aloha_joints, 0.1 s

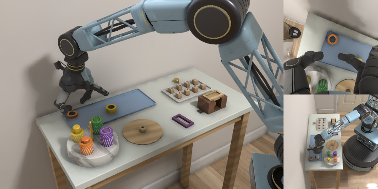R joints -11 31 -28 88 10 52 100, 815 -138 74, 19 -14 -97, -46 -89 4, 41, tips 0 -33 158, 30 124 158, 0 31 160, -30 124 157. Torso joints 272. Camera 368 702 676, 19 -83 -52, -98 -22 -1
[-0.196, 0.542, -0.485, 1.532, 0.180, 0.907, 1.745, 0.27, 0.000, -0.033, 0.158, 0.030, 0.124, 0.158, 0.000, 0.031, 0.160, -0.030, 0.124, 0.157, 0.272]

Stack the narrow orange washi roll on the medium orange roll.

[-0.141, 0.615, -0.468, 1.442, 0.211, 0.928, 1.714, 0.27, 0.000, -0.033, 0.158, 0.030, 0.124, 0.157, 0.000, 0.031, 0.160, -0.030, 0.124, 0.157, 0.272]
